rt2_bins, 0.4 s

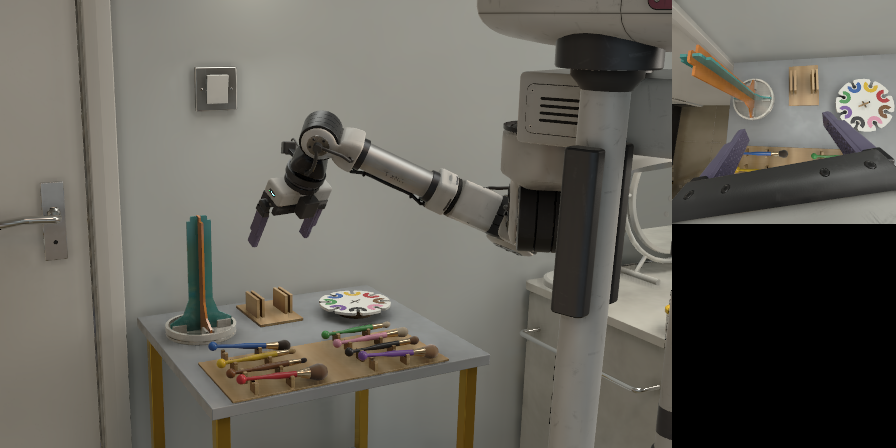R 817 -81 1001, 51 -7 -86, -15 -99 0, 103. Camera -276 965 1377, 66 -72 -23, -74 -68 1

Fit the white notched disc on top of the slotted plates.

0 104 67 92 128 129 131 17
